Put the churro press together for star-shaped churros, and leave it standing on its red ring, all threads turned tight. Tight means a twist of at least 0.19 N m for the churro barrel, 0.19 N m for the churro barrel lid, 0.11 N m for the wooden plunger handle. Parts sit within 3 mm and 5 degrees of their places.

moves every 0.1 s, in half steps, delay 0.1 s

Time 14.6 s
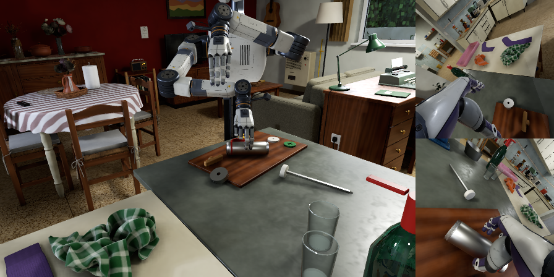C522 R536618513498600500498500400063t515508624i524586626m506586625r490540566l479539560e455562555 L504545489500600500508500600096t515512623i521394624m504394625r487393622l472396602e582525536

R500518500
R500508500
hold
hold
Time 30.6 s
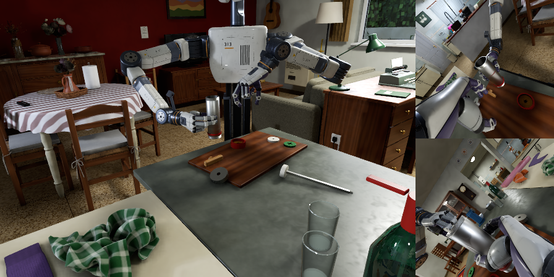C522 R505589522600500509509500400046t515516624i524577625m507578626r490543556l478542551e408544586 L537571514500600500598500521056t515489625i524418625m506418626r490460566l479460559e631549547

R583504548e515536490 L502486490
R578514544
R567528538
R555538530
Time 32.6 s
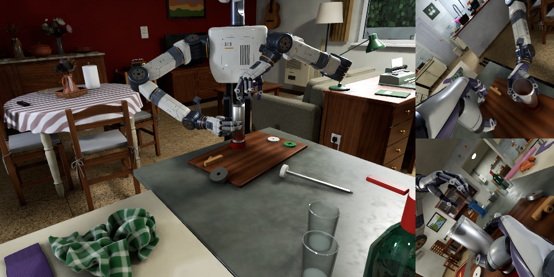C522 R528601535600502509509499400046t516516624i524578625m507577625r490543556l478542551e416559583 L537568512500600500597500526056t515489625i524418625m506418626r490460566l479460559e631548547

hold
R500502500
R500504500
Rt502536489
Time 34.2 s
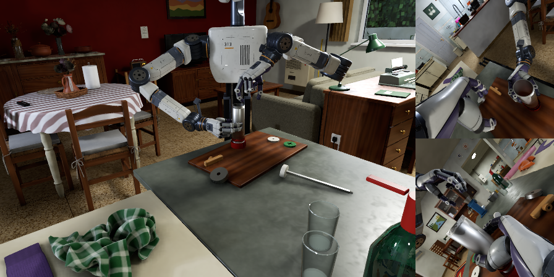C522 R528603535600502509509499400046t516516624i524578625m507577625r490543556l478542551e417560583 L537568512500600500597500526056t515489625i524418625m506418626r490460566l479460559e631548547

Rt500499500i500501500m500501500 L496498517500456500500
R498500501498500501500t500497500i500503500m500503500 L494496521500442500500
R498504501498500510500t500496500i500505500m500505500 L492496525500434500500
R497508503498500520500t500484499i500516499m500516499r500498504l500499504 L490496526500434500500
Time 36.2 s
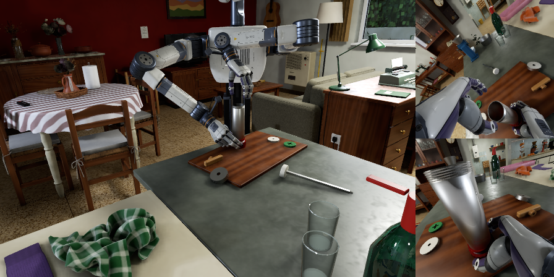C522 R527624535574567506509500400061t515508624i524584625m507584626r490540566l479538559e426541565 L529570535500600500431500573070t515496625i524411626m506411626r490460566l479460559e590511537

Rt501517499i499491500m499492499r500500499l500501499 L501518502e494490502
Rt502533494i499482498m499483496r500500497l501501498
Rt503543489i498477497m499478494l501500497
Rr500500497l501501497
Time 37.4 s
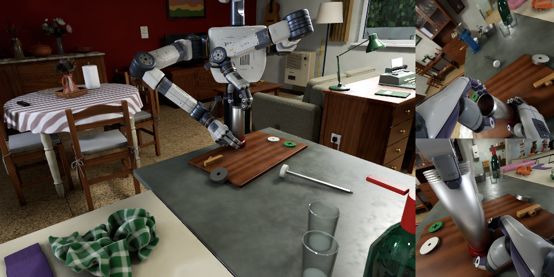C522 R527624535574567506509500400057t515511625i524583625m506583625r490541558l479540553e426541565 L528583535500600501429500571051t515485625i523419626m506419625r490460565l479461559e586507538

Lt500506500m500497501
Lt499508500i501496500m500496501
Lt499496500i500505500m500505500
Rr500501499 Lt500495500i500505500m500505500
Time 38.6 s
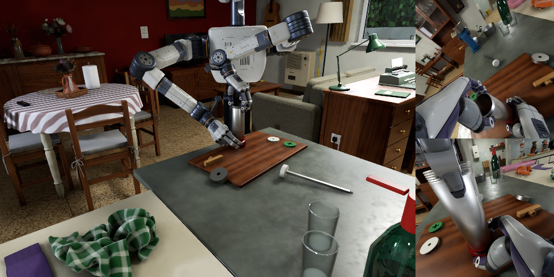C522 R527623535574567506509500400057t515511625i524583625m506583625r490543556l478541551e426541565 L528585535500600501429499571047t515485624i524423625m506422625r490460565l478461558e585508538

L502498499500580500500t501474494i499514497m500515496r500500497l501499497
L503498500500596500500i499514498e565474506
L501500502498598501500r500500497l500500498
L500498500498600501500r500500497l500500498e588482513
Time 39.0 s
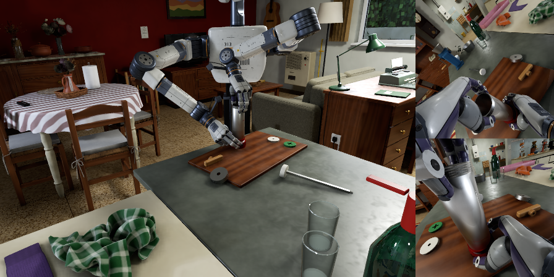C522 R527624535574567506509500400057t515511625i524583625m506583625r490543556l478541551e426541565 L529585535501600501469499595046t516484624i524424625m507423625r490460561l479460555e594504538

L500498500500602500500
L500500500500602500500r500499498l500499498e596494522
L500500500498598501500
L500500500500596503500e574490527
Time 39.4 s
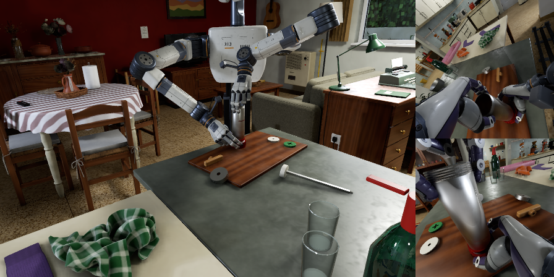C522 R527624535574567506509500400057t515511625i524583625m506583625r490543556l478541551e426541565 L529585536502600500549499587046t515484624i524424625m507423625r490459558l479459553e617502543

L500500500501594502500m499514497r499499499l500499498
L500500500501574502500
L499500498501552502500e500460516
L500500497501540502500r500499499e479448515
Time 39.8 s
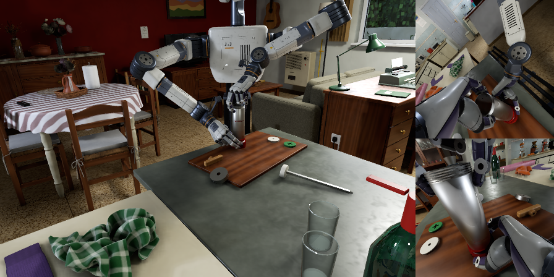C522 R527624535574567506509500400057t515511625i524583625m506583625r490543556l478541551e426541565 L529585536501600500588499548046t515484624i524424625m506423625r490458557l478458551e623498546

L500500500500540500500
L499498498500540500500e498496501
L497500497498544501500e537564485
Rt502543488m500478495 L500500497500548500500e556610477
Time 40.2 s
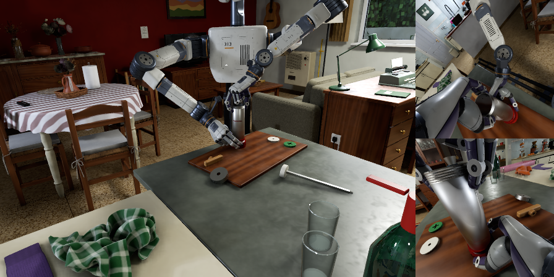C522 R527624535574567506509500400057t515511625i524583625m506583625r490543556l478541551e426541565 L528585536501600500598499520046t515484624i524424625m506423626r490458556l478458551e620491548

L504500499501550502500e546618480
L503500500501554502500e529612484
L500500500500572500500e503610482
L499500498499590498500
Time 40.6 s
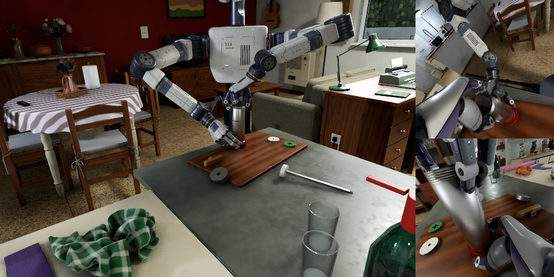C522 R527624535574567506508500400057t515511625i524583625m507583625r490543556l478541551e426541565 L529585536500600500599500485046t515484624i524424625m506423626r490458556l478458551e629513544

L499500498500598500500
L499500498500600500500
L498500501500600500500e416518473
L498500501500602500500
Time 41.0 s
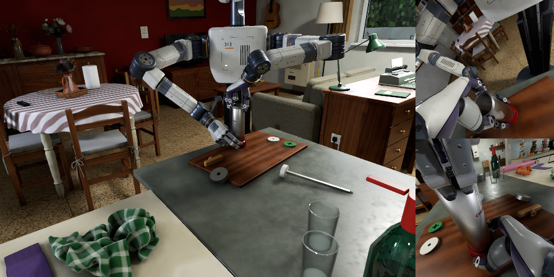C522 R527624535574567506509500400057t515511625i524583625m507583625r490543556l478541551e426541565 L529585535500600500561500420046t516484624i524424625m506423626r490458556l478458551e615529538

L497500500499602498500e404498481
L497500500499594498500e409482487
L499500498499560498500
hold
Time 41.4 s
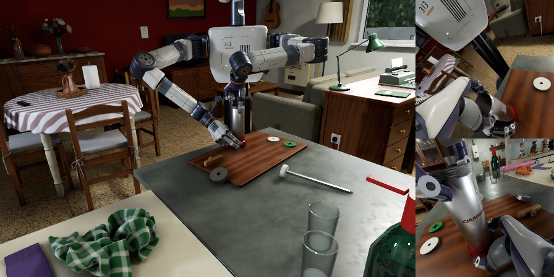C522 R527623535574567506509500400057t515511625i524583625m507583625r490543556l478541551e426541565 L529585536499600500502501400046t516484624i524424625m506423626r490458556l478458551e601528535

hold
hold
hold
L498498501499502498500t500480496i498510498m500511497
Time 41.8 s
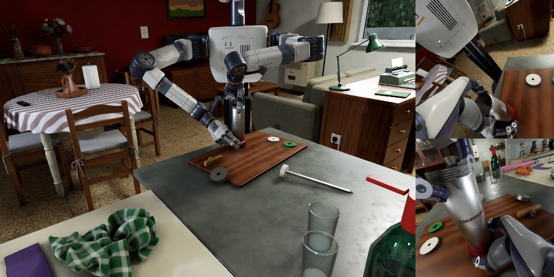C522 R527624535574567506509500400057t515511625i524583625m507583625r490543556l478541551e426541565 L529585535499600500493500400046t515484624i524424625m506423626r490458556l478458551e599527535

Lt500493499i499503499m500504499
L500498500499502498500t500501500i500499500m500499500
L502498499499494498500t500503500i501497500m500497500
L500500500500460500500t500505500i501495500m500495500e531494503
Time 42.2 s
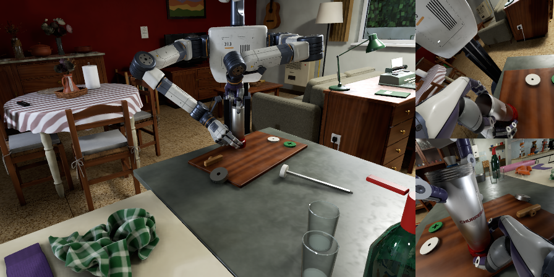C522 R527623535574567506509500400057t515511625i524583625m507583625r490543556l478541551e426541565 L529585536500600500491500400048t516485624i524423625m506422626r490458556l478458551e598527535

L500500500500422500500t500505500i500493500m500494500r500500503l500502504
L502500499500404500500t500503500m500496500r500501504l500501503
L503500500501400502500i499498500m500499500r500500505l501502506e588496518
L501500502501400502500r500500504l501501503
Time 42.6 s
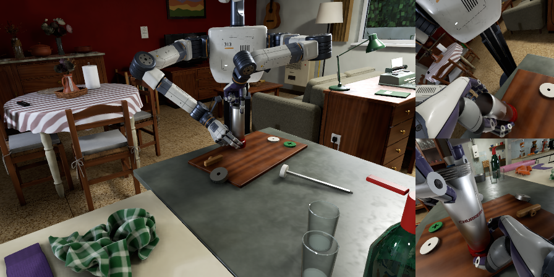C522 R527624535574567507509500400057t515511625i524583625m507583625r490543556l478541551e426541565 L529585535501600499545499411060t515490624i524416625m506416626r490458559l478460554e614526538

L500498500498400501500t500499500r500500504l500500502e583472528
L500500500498402501500i500501500r500500502l500500502
L500498500500404503500r500500502e551442528
L498498501500418503500e523424522
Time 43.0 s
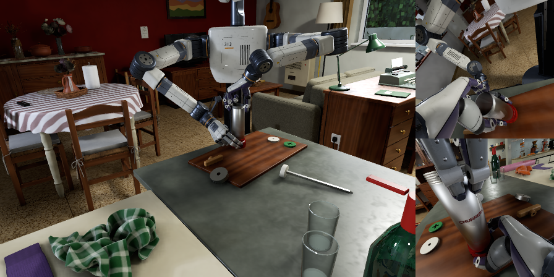C522 R527623535574567507509500400057t515511625i524583625m507583625r490543556l478541551e426541565 L529585535502600499589498455059t515490624i524416625m506416626r490458563l478460557e625521542

L498498501500434503500r500501501l500500502
L498500501501440502500r500501501
L501502502500444500500e490448510
L501500502500446500500r500501501l501500501
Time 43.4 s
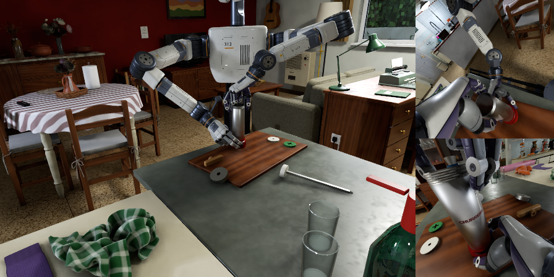C522 R527623535574567507509500400057t514511625i524583625m507583625r490543556l478541551e426541565 L529585535501600500599499511058t515490624i524417625m506416626r490459565l478461559e627504546

L501500502500446500500
L500500500500444500500
L499500498500434500500
L499500498500420500500
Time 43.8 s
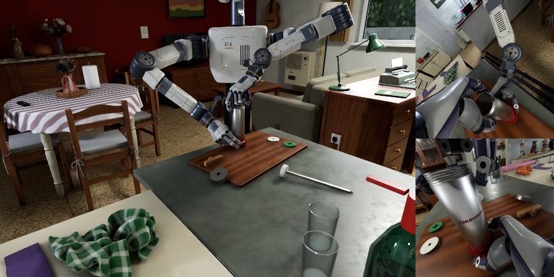C522 R527623535574567507509500400057t514511625i524583625m507583625r490543556l478541551e426541565 L529585536501600501587499549058t515490624i524417625m506416626r490460566l479461560e626505545

L499500498500410500500
L497500500500404500500e427512472
L497500500500402500500
L499500498499400498500e402504475
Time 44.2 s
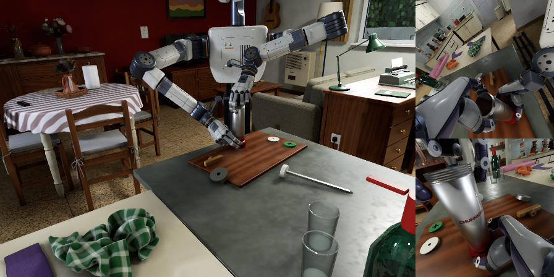C522 R527624535574567507509500400057t514511625i524583625m507583625r490543556l478541551e426541565 L529585536499600501539499592058t515490624i524417625m506416626r490460566l479461560e613509540

L500500500499398498500
L501500502500400497500e403512486
Rt504543487m499478494 L501502502502400499500t500495500i500505500m500505499
L498502501502400499500e422512497
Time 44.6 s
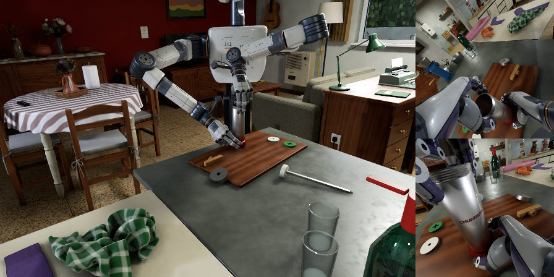C522 R527623535574567507509500400057t514511625i524583625m507583625r490543556l478541551e426541565 L529585535499600500467500594058t515490624i524417625m506417626r490460566l479461560e595512536

L498502501503422497500t499495500i500505500m500505500e436492504
L500498500500460497500t500496500i500505500m500505500
Lt500501500i500505500m501500500
Lt500499500i500501500m500501500
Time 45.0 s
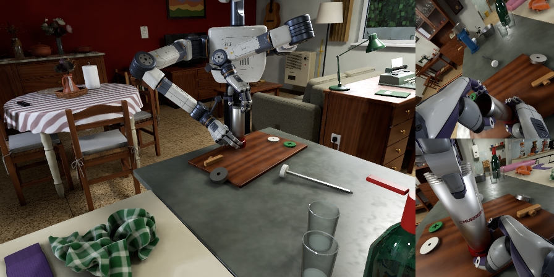C522 R527624535574567506509500400057t515511624i524583625m506583625r490543556l478541551e426541565 L528585535499600499429500571049t515486624i524423625m506421626r490460566l479461560e586510537

L501500502502522499500t501489499i499503500m500504499r500500499l500500499
L498500501502560499500t501478497i499508499m500510498r500500497l500500497
L500502500500588500500t501473494i499512497m500513496
L503500500501600502500i499513497r500500497
